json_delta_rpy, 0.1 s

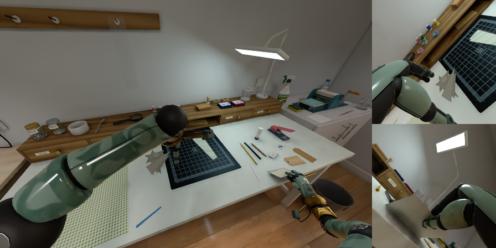R 318 -595 797, 78 -31 -55, 53 -13 84, 0, tips 12 35 106, 14 46 106, 5 37 58. L 417 -78 1034, 0 0 -100, -100 0 0, 81, tips 13 10 103, 18 -89 104, 3 -89 105. Camera 138 -33 1330, 78 -25 -57, -31 -95 0

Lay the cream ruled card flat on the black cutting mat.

{"right": {"position": {"x": 0.1, "y": -0.2, "z": -0.6}}}
